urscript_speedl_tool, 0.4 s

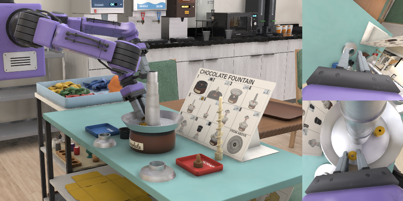R -30 422 1571, 41 87 -28, -55 -1 -84, 27. L -30 308 1930, 36 84 -40, 57 -54 -62, 26. Base. Camera 537, 0 23 97, 100 0 0

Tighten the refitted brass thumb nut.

speedl(in_tool([-0.001, -0.002, 0.000, -0.20, 0.01, 0.33]), a=5) # right
rq_move(220) # right
speedl(in_tool([0.000, 0.000, 0.000, 0.00, 0.00, 0.00]), a=5) # left
rq_move(185) # left
set_base([0.000, 0.000, 0.000])
